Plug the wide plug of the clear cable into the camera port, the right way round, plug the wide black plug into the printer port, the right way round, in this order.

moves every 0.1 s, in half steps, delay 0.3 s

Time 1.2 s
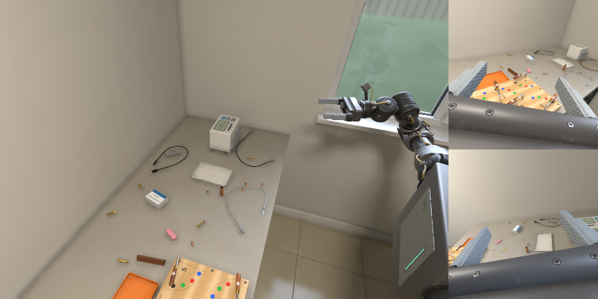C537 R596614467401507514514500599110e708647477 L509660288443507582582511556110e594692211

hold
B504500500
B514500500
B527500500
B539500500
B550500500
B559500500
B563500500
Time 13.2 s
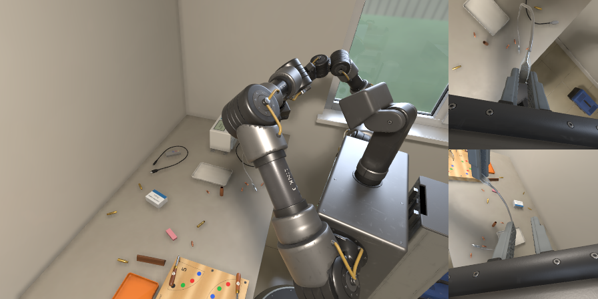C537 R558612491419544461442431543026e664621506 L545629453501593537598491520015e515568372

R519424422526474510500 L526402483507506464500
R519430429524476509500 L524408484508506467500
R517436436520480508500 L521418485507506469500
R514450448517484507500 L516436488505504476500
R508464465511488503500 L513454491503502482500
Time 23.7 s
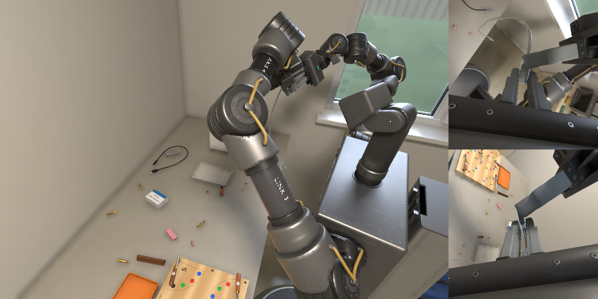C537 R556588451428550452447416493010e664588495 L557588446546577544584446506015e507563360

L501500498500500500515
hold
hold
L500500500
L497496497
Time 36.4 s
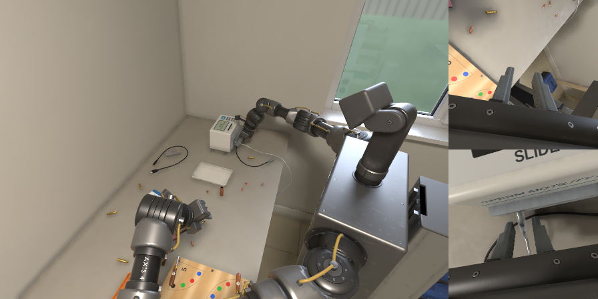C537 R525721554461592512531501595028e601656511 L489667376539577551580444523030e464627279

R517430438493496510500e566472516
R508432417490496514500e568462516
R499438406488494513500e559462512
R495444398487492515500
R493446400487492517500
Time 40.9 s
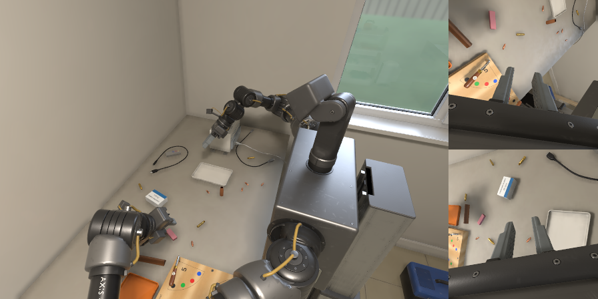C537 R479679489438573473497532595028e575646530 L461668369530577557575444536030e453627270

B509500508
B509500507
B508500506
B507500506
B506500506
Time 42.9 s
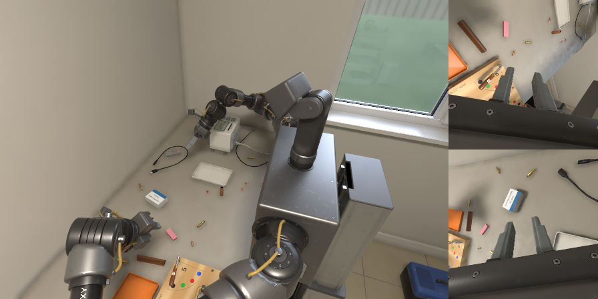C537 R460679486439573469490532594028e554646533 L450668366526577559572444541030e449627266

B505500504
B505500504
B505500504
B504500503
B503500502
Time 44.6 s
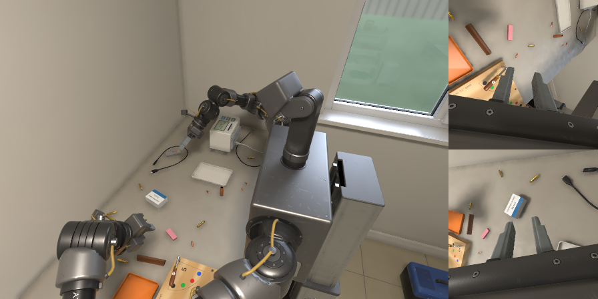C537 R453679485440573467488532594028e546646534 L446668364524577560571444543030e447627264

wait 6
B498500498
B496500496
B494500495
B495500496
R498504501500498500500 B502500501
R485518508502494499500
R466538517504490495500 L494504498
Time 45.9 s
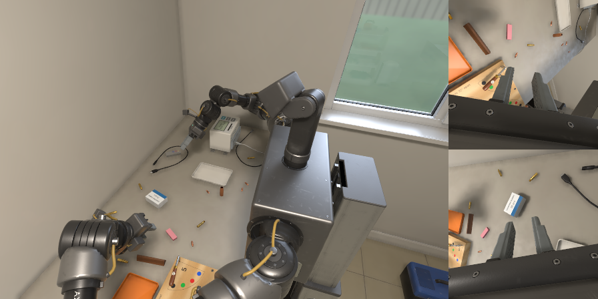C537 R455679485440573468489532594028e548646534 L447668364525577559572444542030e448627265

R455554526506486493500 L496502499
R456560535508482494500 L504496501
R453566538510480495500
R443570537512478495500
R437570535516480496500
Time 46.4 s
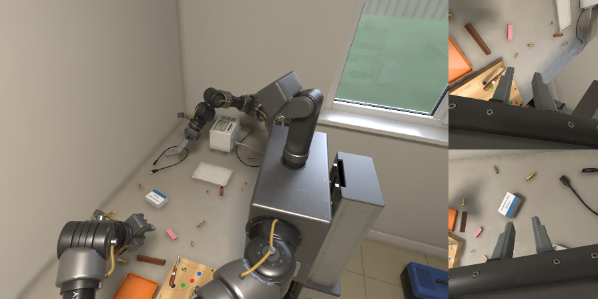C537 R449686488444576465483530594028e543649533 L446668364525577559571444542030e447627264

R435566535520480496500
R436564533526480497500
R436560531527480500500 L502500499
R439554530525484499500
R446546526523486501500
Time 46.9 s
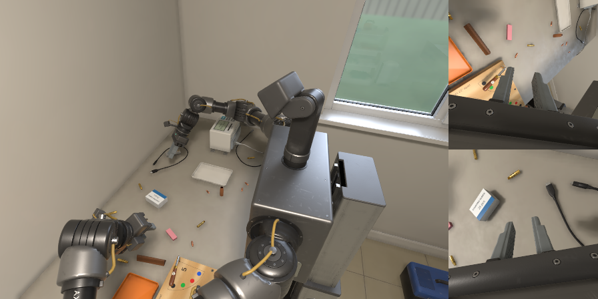C537 R435704498455582465466521592028e526653526 L446668365525577559572444542030e447627265

R459534519518488501500
R471524514515492500500
R485510508
hold
hold
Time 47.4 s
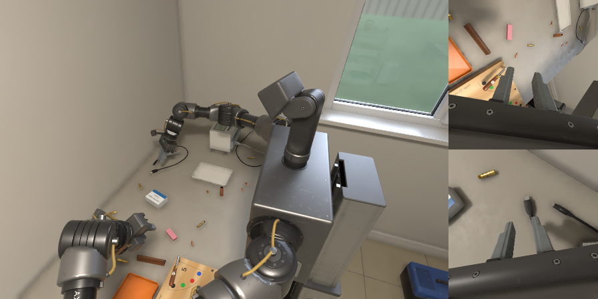C537 R420717505460588475452503588028e508652516 L447668364525577559572444542030e447627265

R491510495
R481524488
R474540482500498500500
R472548483
R479544487
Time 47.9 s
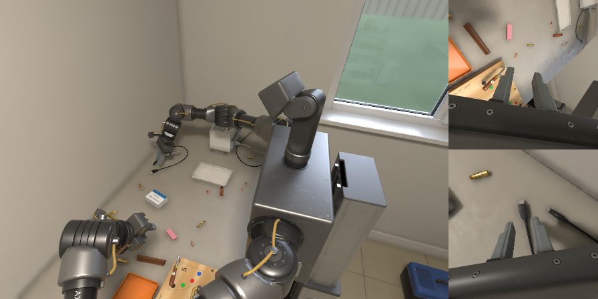C537 R417720505460589478451500587028e505652514 L447668365524577559572444542030e447627265

R490534493
R498518499
hold
hold
hold
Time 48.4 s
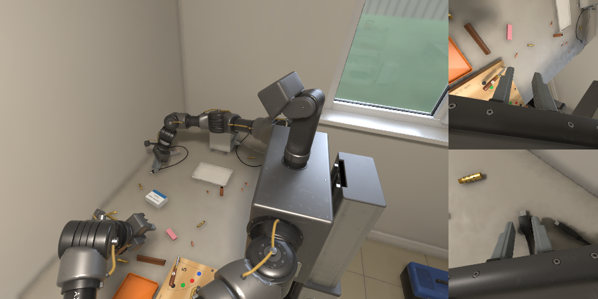C537 R412730502461589477451501587028e498655506 L447668364525577559572444542030e447627265

R500502500500498500500
R500504500500494500500
R500506500
R500508500
R500512500
R500512500
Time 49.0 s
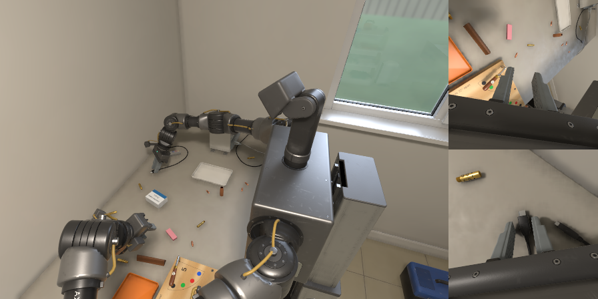C537 R412731502461589477449500586028e497655505 L447668364525577559572444542030e447627265

R500510500
R500500500
hold
hold
hold
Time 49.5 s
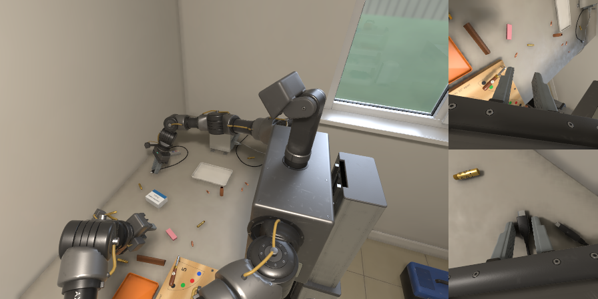C537 R412732502461589476448500586027e496656504 L447667364524577559572444542030e447627265

hold
hold
R501500498
R501500498500498500472
hold
R500500500500500500500
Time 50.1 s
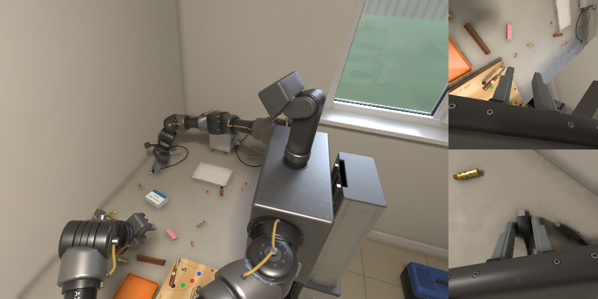C537 R412732502461589476448500586028e496656504 L447668364525577559572444542030e447627265

hold
hold
hold
R504476501
R509452505499498502500
R529432521496494505500
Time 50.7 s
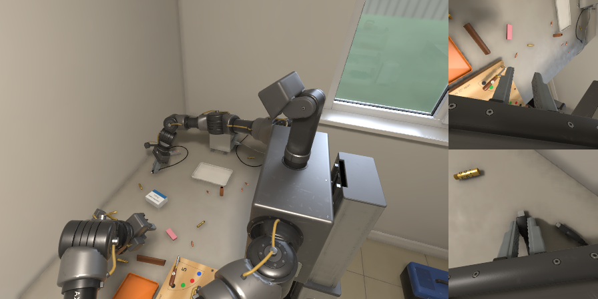C537 R412732502461589476448500585015e496656504 L447668364525577559572444542030e447627265

R554426535493492508500
R568422545491490510500
R571426549491488510500
R569426550492486512500
R565424553495486515500
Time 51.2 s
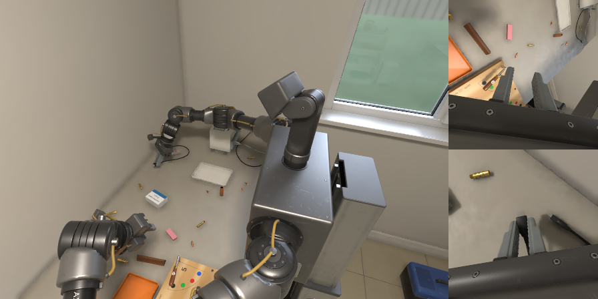C537 R418720506459587474445500584015e506652514 L447668364525576560572444542030e447627265

R559418553499486516500
R552416555502486520500
R543412557505484525500
R535410558511484526500
R526404558514484529500
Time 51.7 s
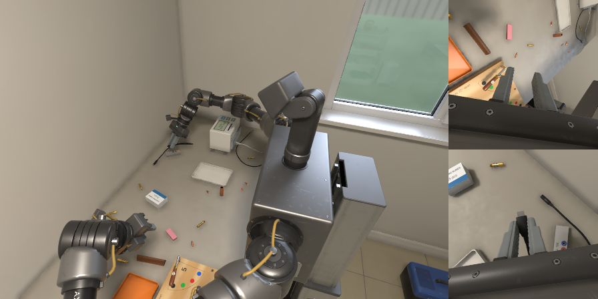C537 R435700519452581465437496577015e527645528 L447668364525577559572444542030e447627265

R516400557516486530500
R500398554520492531500e536460511
R484398552522496532500
R470398545522502532500
R456396541522506530500
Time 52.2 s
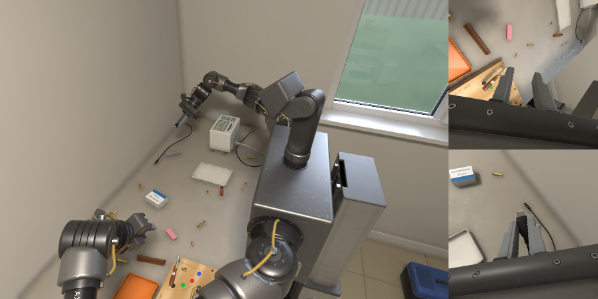C537 R443676534438571465430472566015e542636534 L447668364525577559572444542030e447627265

R446398534523510528500
R440398526523512528500
R445394510523510528500
R458392494522506525500
R477394472520500523500
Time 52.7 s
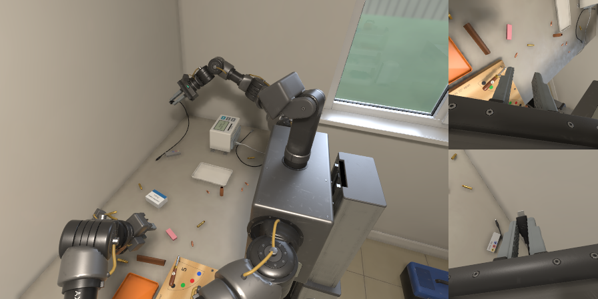C537 R435649546421558480443442558015e543628535 L447668364525577559572444542030e447627265

R492394456520494518500
R510402440519488514500
R519408430517484512500
R524412428516482511500
R524414428514482508500
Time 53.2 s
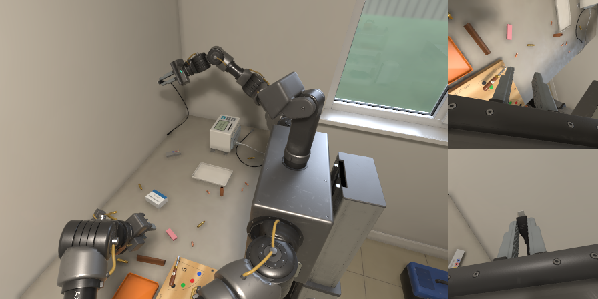C537 R426622542410542491459422547015e540622534 L447668364525577559572444542030e447627265

R524414426514482508500
R522414425514484508500
R520424433515486507500
R516438446511488505500e500460492
R511464470507492504500e507472496
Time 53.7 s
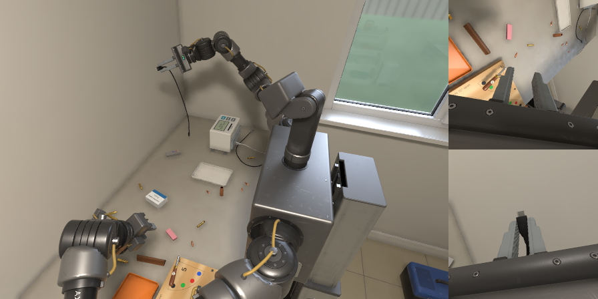C537 R431598524408535484461412529015e541615533 L447668365525577559572444542030e447627265

R505486489
hold
hold
hold
hold
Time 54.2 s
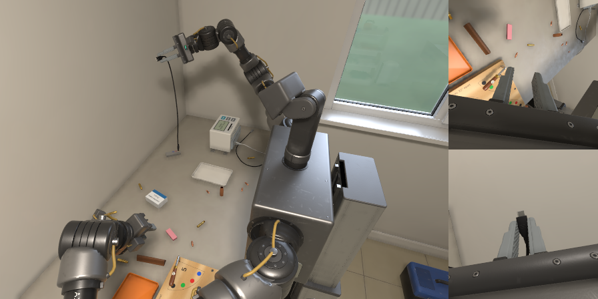C537 R435585513408533479464409518015e540607532 L447668364525577559572444542030e447627265

hold
hold
R500500500
hold
hold
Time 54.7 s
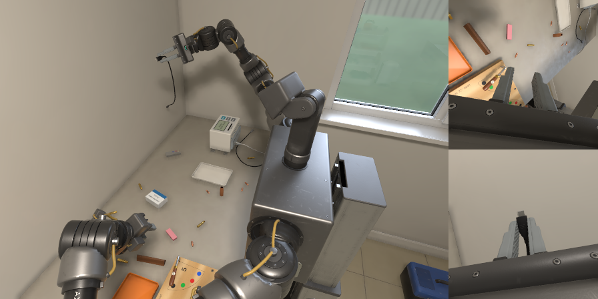C537 R435586513408533479464409518015e540607532 L447668364525577559572444542030e447627265

hold
hold
hold
hold
R521498498496500501500
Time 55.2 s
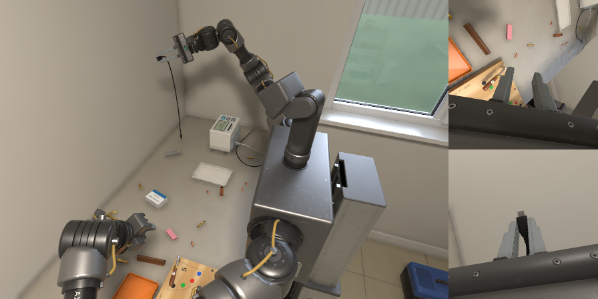C537 R435586513408533479463409518015e540607532 L447668364525577559572444542030e447627265

R549496496491502502500
R581494495484504504500
R602492493479504506500
R611492494477502506500
R611492494475502505500
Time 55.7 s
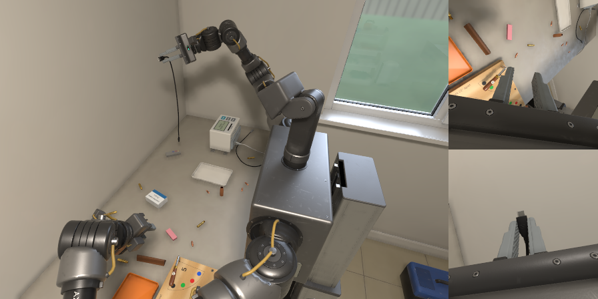C537 R439585512408531478464409521015e544609533 L446668364525577559572444542030e447627265

R611492492475504505500
R609492491477504506500
R611492492477502506500
R613492492475502505500
R612492494475504505500
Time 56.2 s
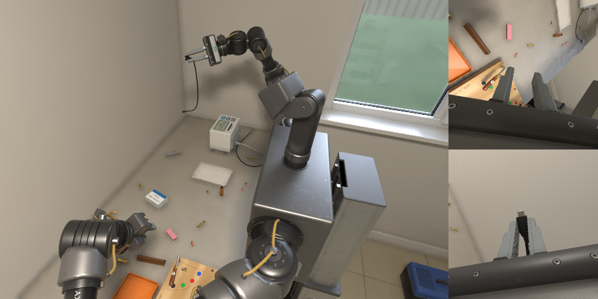C537 R466584511405522477470414541015e568617536 L447668365525577559572444542030e447627265

R612492496477504506500e605536469
R610492502477504506500e596542464
R609494512477506506500e589544460
R606498528480508504500e580544457
R605500540482508503500
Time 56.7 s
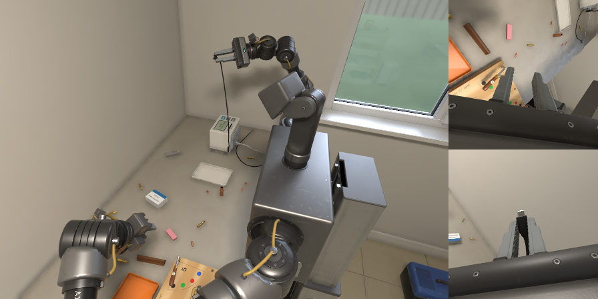C537 R495582509403512478477422559015e597626531 L447668364525577559572444542030e447627265

R599502553483508501500
R592502561485510500500
R588504568487512500500
R584506573488512498500e542502465
R584506573488512498500e539492466
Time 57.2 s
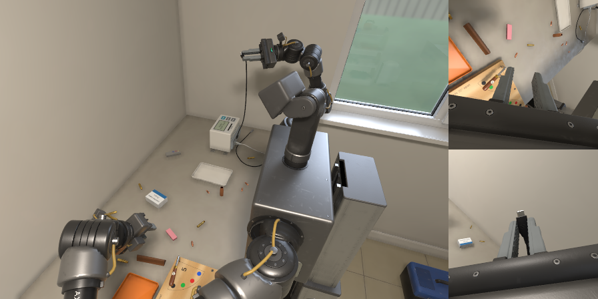C537 R523582517402505483484434573015e617636519 L447668364525577559572444542030e447627265

R584506573488512498500e540482464
R584506573488512498500
R582506573488512498500
R584506573488514498500e548448452
R584508573488514498500e540438449
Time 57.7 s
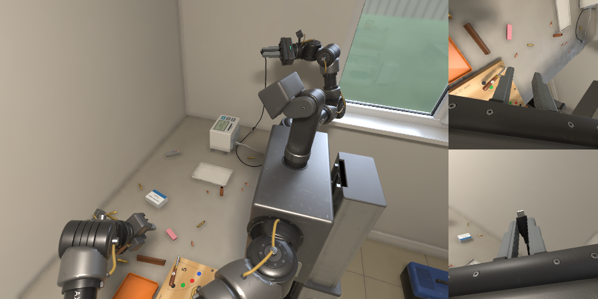C537 R545583535400504493492442581015e628636510 L447668364525577559572444542030e447627265

R584516573489514497500
R579530570487512494500
R567554562484512489500
R553578552484512483500
R536600534486510477500
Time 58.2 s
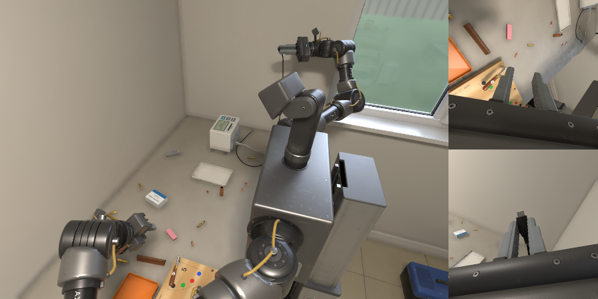C537 R568586554400505503500452588015e639622498 L447668364525577559572444542030e447627265

R520612516487506473500
R508618507487504473500
R504618501487504473500
R502616499487504473500e504516499
R502618499488504471500e501516504
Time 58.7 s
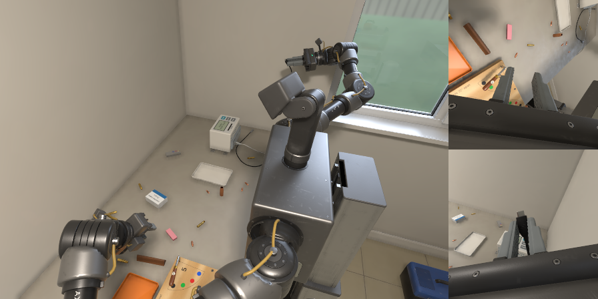C537 R580606565403521510502463593015e641612493 L447668364525577559572444542030e447627265

R502618499490502472500
R502616499489502474500
R504616499487504473500
R504614499487504473500
R502614499489504474500e492524514
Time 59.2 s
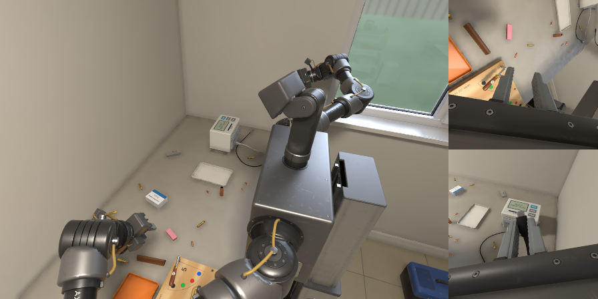C537 R581637565411544509497474596015e642616493 L447668364525577559572444542030e447627265

R498612501489504474500e492528520
R488612505489508474500e487534521
R477608506489510474500e485532523
R462602509489514476500e479538527
R450594514490518478500e476542532
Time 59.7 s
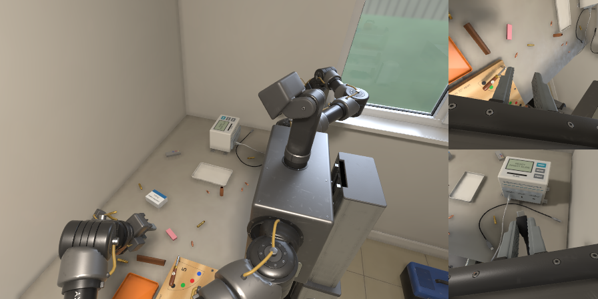C537 R581668565424564506496485599015e640622496 L447668364525577559572444542030e447627265

R436584518491520481500e468544536
R427578520493520483500
R422574523493522483500
R420568522494522484500
R420566522494522484500
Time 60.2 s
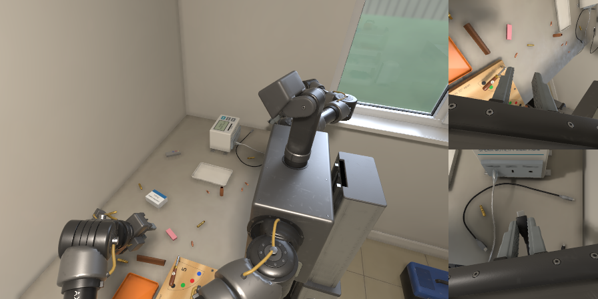C537 R571694568439579508507496600015e634632504 L447667364524577559572444542030e447627265

R420564522496522486500e434520551
R422558523495518488500e429516550
R431546521496512493500
R442532518499506496500
R457520512
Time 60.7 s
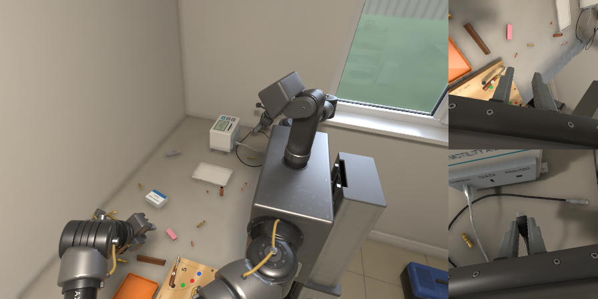C537 R550713574453587513526500597015e619639518 L447668364524577559572444542030e447627265

R477506506
R493500502
hold
hold
hold
